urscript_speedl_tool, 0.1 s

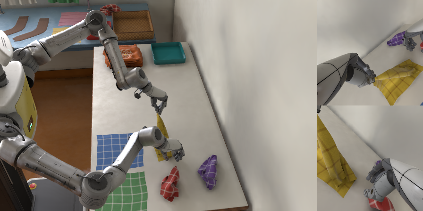R 83 1222 970, 0 100 0, 93 0 36, 26, tips 15 29 134, 25 72 135, 7 72 135, -11 72 132. L 21 1128 1190, 0 100 0, -100 0 -5, 0, tips 18 -49 134, 27 -57 136, 6 -48 134, -11 -51 131. Base. Camera 1288, 1 68 74, 100 -2 0

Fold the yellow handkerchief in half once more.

speedl(in_tool([0.000, 0.000, 0.000, 0.00, 0.00, 0.00]), a=5) # right
rq_move(191) # right
set_thumb([0.000, 0.000, 0.000]) # right
set_index([0.000, 0.000, 0.000]) # right
set_middle([0.000, 0.000, 0.000]) # right
set_ring([0.000, 0.000, 0.000]) # right
speedl(in_tool([0.009, 0.008, -0.131, 0.00, 0.00, 0.00]), a=5) # left
rq_move(255) # left
set_thumb([0.000, 0.000, 0.000]) # left
set_index([0.000, 0.000, 0.000]) # left
set_middle([0.000, 0.000, 0.000]) # left
set_ring([0.000, 0.000, 0.000]) # left
set_base([0.000, 0.000, 0.00])
